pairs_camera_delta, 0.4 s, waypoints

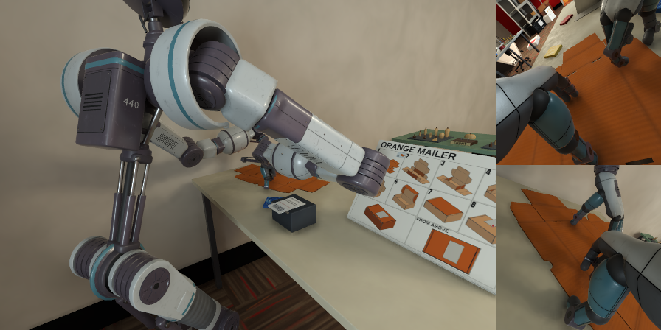R 109 94 1267, 12 90 41, 28 -43 86, 36, tips 25 18 140, 23 96 141, 8 54 93. L 154 28 1438, 12 95 29, -79 -9 61, 112, tips 21 7 153, 30 -124 154, 6 -125 155. Base. Camera 481, -9 -95 -29

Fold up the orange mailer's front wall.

R: position x=+6 y=-2 z=+5 rotation rx=-0.1 ry=+0.0 rz=+0.1 grip=-15 thumb thumb_x=-4 thumb_y=+4 thumb_z=-1 index index_x=+0 index_y=+0 index_z=+0 middle middle_x=+0 middle_y=+0 middle_z=+0 | L: position x=+0 y=+29 z=+7 rotation rx=-0.5 ry=+0.4 rz=+2.0 grip=-1 thumb thumb_x=-1 thumb_y=-4 thumb_z=+1 index index_x=+0 index_y=+0 index_z=+0 middle middle_x=+2 middle_y=-6 middle_z=+0 | base forward=+0 left=+0 turn_left=+0.0
